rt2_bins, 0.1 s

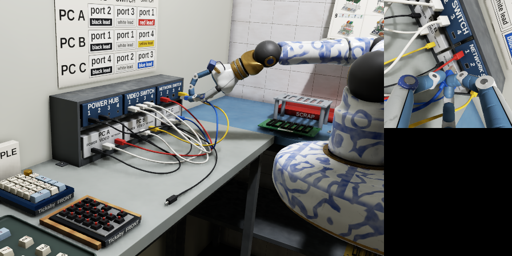R 561 -100 138, 78 26 -56, 52 -78 35, 5, tips 0 -13 145, 4 3 138, -11 8 145. Base. Camera -35 862 383, 50 -82 -29, -84 -54 6

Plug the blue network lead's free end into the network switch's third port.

0 139 119 125 128 130 114 255 128 128 128 128 128 128 128 128 128 128 128 128
